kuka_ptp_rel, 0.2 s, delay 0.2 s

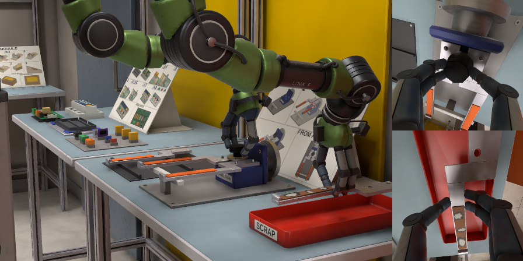R joints 6 17 65 38 -84 82, 574 -210 79, 3 -4 -100, -6 -100 4, 20, tips 0 -19 144, 12 18 146, -12 18 146. L joints -9 17 71 25 -82 99, 568 134 103, 0 25 -97, 5 -97 -25, 35, tips 0 27 144, 12 -26 146, -12 -25 146. Torso joints 845. Base. Camera -311 -1164 439, 50 85 -18, 86 -50 -1

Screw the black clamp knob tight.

R: PTP_REL {A1 0.02, A2 0.10, A3 -0.19, A4 0.01, A5 0.04, A6 -0.06}
R: GRIP(5.2)
L: PTP_REL {A1 -0.43, A2 0.95, A3 -1.46, A4 -6.60, A5 -8.35, A6 -24.07}
L: GRIP(20.5)
